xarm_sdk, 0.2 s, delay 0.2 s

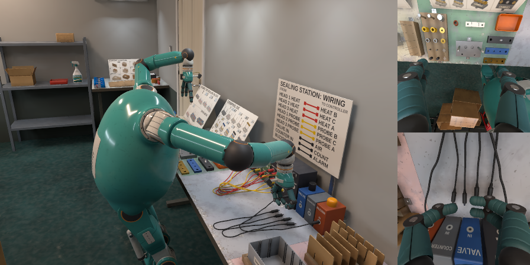R 471 -415 64, 1 -15 -99, -3 99 -15, 20, tips 0 -19 129, 12 18 131, -12 18 131. L 300 360 336, 0 0 -100, 0 -100 0, 126, tips 0 75 145, 12 -74 147, -12 -74 147. Base. Camera -164 -1268 733, 29 89 -34, 95 -31 1
right.set_servo_cartesian([470.8, -414.8, 63.8, -171.6, 0.4, -178.4])
right.set_gripper_position(132)
right.move_thumb(0.0, -19.0, 129.2)
right.move_index(11.5, 17.6, 130.7)
right.move_middle(-11.5, 17.8, 130.9)
left.set_servo_cartesian([300.0, 360.4, 336.4, 179.9, 0.1, 0.1])
left.set_gripper_position(850)
left.move_thumb(0.0, 75.1, 145.4)
left.move_index(11.5, -74.0, 146.6)
left.move_middle(-11.5, -74.0, 146.6)
base.move(0.0, 0.0, 0.0)

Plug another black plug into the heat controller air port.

right.set_servo_cartesian([460.7, -395.3, 64.6, -170.5, 0.0, -179.6])
right.move_thumb(0.0, -19.5, 129.5)
right.move_index(11.5, 17.4, 130.8)
right.move_middle(-11.5, 17.7, 130.8)
left.set_servo_cartesian([300.0, 360.2, 336.4, 179.9, 0.0, 0.1])
base.move(0.1, 0.0, 0.0)
